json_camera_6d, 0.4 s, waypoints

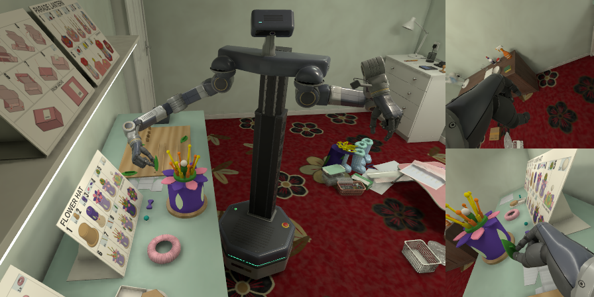R -327 71 1384, 82 57 3, -32 50 -81, 0, tips 15 39 125, 16 56 126, 6 44 72, -10 41 64, -21 39 58. L 565 -52 1056, 0 85 52, -42 -48 77, 26, tips 15 -18 125, 15 -75 126, 6 -44 74, -10 -40 66, -22 -39 60. Base. Camera 1730, 0 -85 -53
{"right": {"position": [-0.327, 0.071, 1.384], "rotation": [0.474, -0.653, -0.591, -0.322, 0.496, -0.806], "gripper": 0.000, "thumb": [0.015, 0.039, 0.125], "index": [0.016, 0.056, 0.126], "middle": [0.006, 0.044, 0.072], "ring": [-0.010, 0.041, 0.064], "little": [-0.021, 0.039, 0.058]}, "left": {"position": [0.565, -0.052, 1.056], "rotation": [-0.908, 0.215, -0.359, -0.418, -0.477, 0.773], "gripper": 0.026, "thumb": [0.015, -0.018, 0.125], "index": [0.015, -0.075, 0.126], "middle": [0.006, -0.044, 0.074], "ring": [-0.010, -0.040, 0.066], "little": [-0.022, -0.039, 0.060]}, "base": [0.000, 0.000, 0.000]}

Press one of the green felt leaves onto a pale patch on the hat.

{"right": {"position": [-0.301, 0.145, 1.327], "rotation": [0.477, -0.658, -0.583, -0.298, 0.503, -0.811], "gripper": 0.000, "thumb": [0.015, 0.040, 0.125], "index": [0.016, 0.055, 0.125], "middle": [0.006, 0.044, 0.072], "ring": [-0.010, 0.041, 0.064], "little": [-0.021, 0.039, 0.058]}, "left": {"position": [0.565, -0.051, 1.055], "rotation": [-0.908, 0.215, -0.359, -0.418, -0.478, 0.773], "gripper": 0.026, "thumb": [0.015, -0.018, 0.125], "index": [0.015, -0.075, 0.125], "middle": [0.006, -0.044, 0.074], "ring": [-0.010, -0.040, 0.066], "little": [-0.022, -0.039, 0.060]}, "base": [0.000, 0.000, 0.000]}
